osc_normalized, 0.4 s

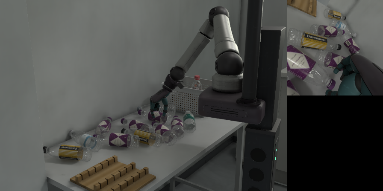R 435 -76 844, 0 1 -100, 66 75 0, 27, tips 15 18 124, 15 76 125, 6 43 74, -10 40 66, -21 39 60. Base. Camera -303 1418 1453, 46 -84 -29, -88 -48 -2

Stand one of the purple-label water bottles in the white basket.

[0.043, 0.015, -0.089, 0.000, 0.000, 0.000, 0.46, 0.000, 0.008, 0.000, 0.000, -0.006, 0.000, 0.000, 0.000, 0.000, 0.000, 0.000, 0.000, 0.000, 0.000, 0.000, 0.000, 0.000, 0.000]
